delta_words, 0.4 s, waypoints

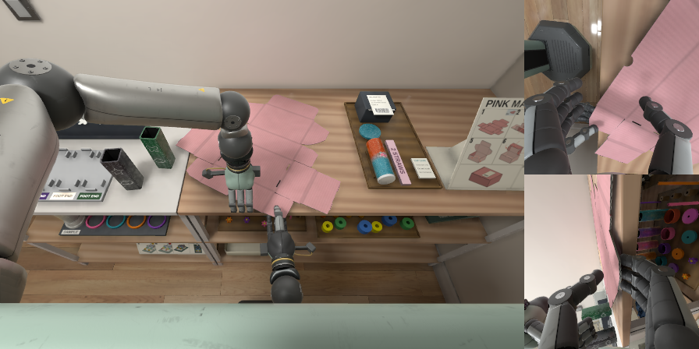R 45 681 307, -6 23 97, 1 97 -23, 23, tips 0 -21 145, 23 19 147, 0 19 147, -23 19 147. L -57 625 351, 1 100 0, -1 0 100, 85, tips 0 51 145, 23 -50 147, 0 -51 147, -23 -51 147. Base. Head 0 56. Camera 1563, 0 83 56, 100 0 0

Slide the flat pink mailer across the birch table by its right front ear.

R right 1 up 8 away 6 tipaway 0 close 23t500526487i500487495m500487495r500487495 L right 0 tipaway 0 close 1t500500500i500500500m500500500r500500500 B500500500
